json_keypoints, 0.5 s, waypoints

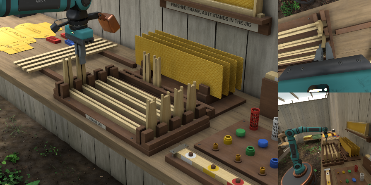R 678 -20 952, 0 0 -100, 29 96 0, 9. Base. Camera -499 -1037 1550, 76 50 -43, 54 -84 -2
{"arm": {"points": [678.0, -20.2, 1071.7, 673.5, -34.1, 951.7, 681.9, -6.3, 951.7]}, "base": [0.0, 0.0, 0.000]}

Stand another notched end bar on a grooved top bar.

{"arm": {"points": [677.9, -20.0, 1076.0, 671.0, -42.0, 956.1, 684.4, 2.0, 956.0]}, "base": [-0.1, 0.0, 0.000]}
